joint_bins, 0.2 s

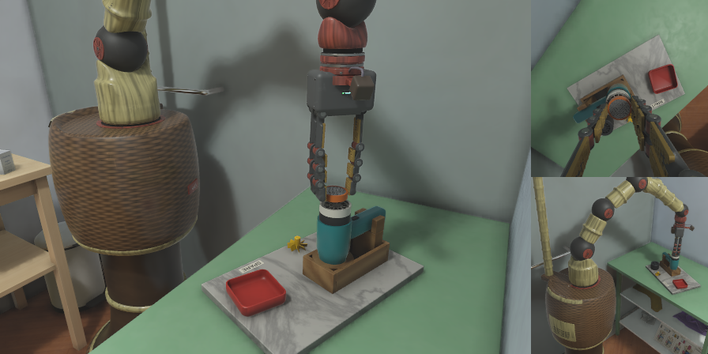R joints 30 33 16 79 0 52 -145, 618 -333 194, 0 0 -100, -90 -43 0, 42. Torso joints 261. Camera 652 -919 432, -23 90 -36, 97 24 -2

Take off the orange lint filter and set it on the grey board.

130 116 133 141 128 121 126 76 128
